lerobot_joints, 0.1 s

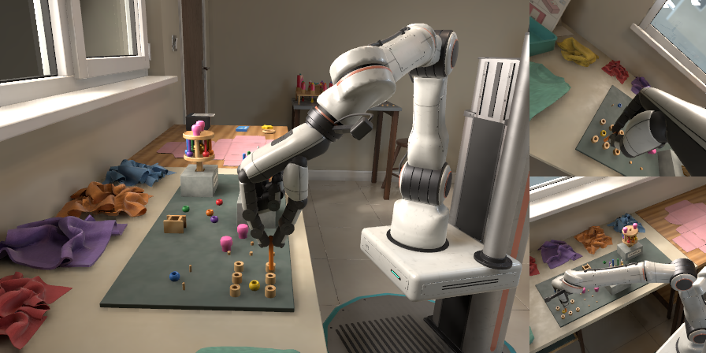R joints -42 13 88 -56 74 50, 586 337 111, 0 0 -100, 96 -29 0, 0, tips 21 54 176, 23 78 178, 9 63 90, -14 59 80, -31 59 73. Torso joints 244. Base. Camera 745 937 410, -23 -93 -30, -97 23 1
{"j1.pos": -42.0, "j2.pos": 12.8, "j3.pos": 87.9, "j4.pos": -55.8, "j5.pos": 74.0, "j6.pos": 49.9, "grip.pos": 0, "thumb_x.pos": 21.2, "thumb_y.pos": 54.3, "thumb_z.pos": 176.3, "index_x.pos": 23.0, "index_y.pos": 78.1, "index_z.pos": 178.0, "middle_x.pos": 9.1, "middle_y.pos": 63.1, "middle_z.pos": 90.0, "ring_x.pos": -14.2, "ring_y.pos": 59.5, "ring_z.pos": 80.1, "little_x.pos": -30.8, "little_y.pos": 59.1, "little_z.pos": 72.8, "t1.pos": 244.2, "forward.pos": 0.0, "left.pos": 0.0, "turn_left.pos": 0.0}

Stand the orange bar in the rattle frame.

{"j1.pos": -39.8, "j2.pos": 7.7, "j3.pos": 90.0, "j4.pos": -56.0, "j5.pos": 77.0, "j6.pos": 46.7, "grip.pos": 0, "thumb_x.pos": 22.3, "thumb_y.pos": 65.1, "thumb_z.pos": 172.8, "index_x.pos": 24.1, "index_y.pos": 67.6, "index_z.pos": 174.3, "middle_x.pos": 9.1, "middle_y.pos": 62.7, "middle_z.pos": 89.9, "ring_x.pos": -14.3, "ring_y.pos": 59.6, "ring_z.pos": 79.9, "little_x.pos": -30.1, "little_y.pos": 58.8, "little_z.pos": 73.3, "t1.pos": 244.2, "forward.pos": 0.2, "left.pos": 0.0, "turn_left.pos": 0.0}
